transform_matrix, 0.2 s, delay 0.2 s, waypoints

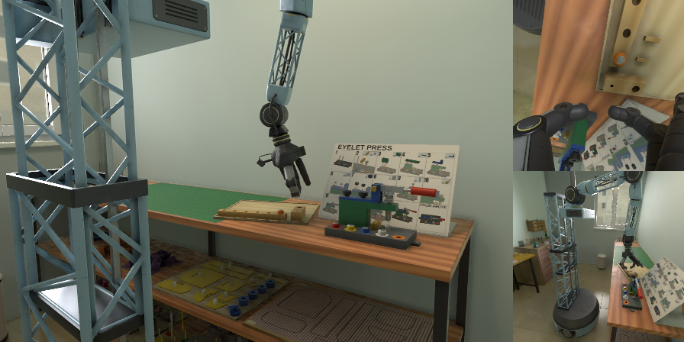R 595 -71 104, 14 -25 -96, 88 48 0, 30, tips 0 -28 158, 30 125 157, 0 26 161, -30 125 157. Base. Camera -396 -733 332, 76 64 -12, 65 -76 -1
matrix: -0.460 0.877 0.138 0.595 0.841 0.481 -0.249 -0.071 -0.284 0.002 -0.959 0.104; gripper: 0.030; thumb: 0.000 -0.028 0.158; index: 0.030 0.125 0.157; middle: 0.000 0.026 0.161; ring: -0.030 0.125 0.157
base: 0.000 0.000 0.000

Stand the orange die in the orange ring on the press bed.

matrix: -0.189 0.980 0.066 0.597 0.932 0.200 -0.302 0.001 -0.309 0.005 -0.951 0.076; ring: -0.030 0.124 0.157
